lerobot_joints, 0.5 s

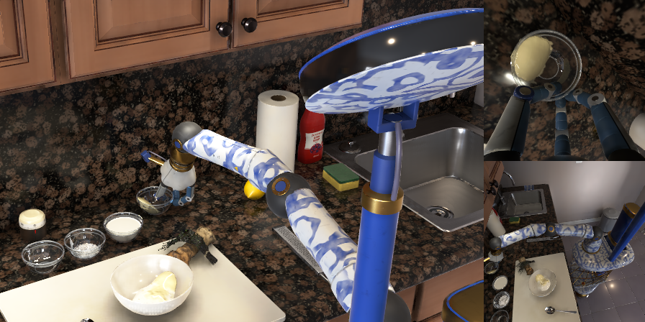R joints 9 72 54 32 119 -63 -80, 819 24 39, 45 -6 -89, 13 -98 13, 10, tips 0 -13 145, -3 11 143, -14 1 146. Torso joints 520. Camera -767 849 1100, 74 -48 -47, -53 -85 3
{"j1.pos": 9.4, "j2.pos": 71.7, "j3.pos": 53.5, "j4.pos": 32.3, "j5.pos": 118.6, "j6.pos": -63.5, "j7.pos": -80.3, "grip.pos": 7, "thumb_x.pos": 0.0, "thumb_y.pos": -13.5, "thumb_z.pos": 144.9, "index_x.pos": -3.3, "index_y.pos": 11.3, "index_z.pos": 143.1, "middle_x.pos": -14.4, "middle_y.pos": 0.7, "middle_z.pos": 146.2, "t1.pos": 519.8}

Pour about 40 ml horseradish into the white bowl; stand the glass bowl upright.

{"j1.pos": 9.5, "j2.pos": 71.7, "j3.pos": 53.5, "j4.pos": 32.5, "j5.pos": 118.5, "j6.pos": -63.3, "j7.pos": -80.2, "grip.pos": 25, "thumb_x.pos": 0.0, "thumb_y.pos": -27.8, "thumb_z.pos": 146.4, "index_x.pos": 25.6, "index_y.pos": 13.1, "index_z.pos": 146.7, "middle_x.pos": -21.7, "middle_y.pos": 11.9, "middle_z.pos": 146.9, "t1.pos": 519.8}
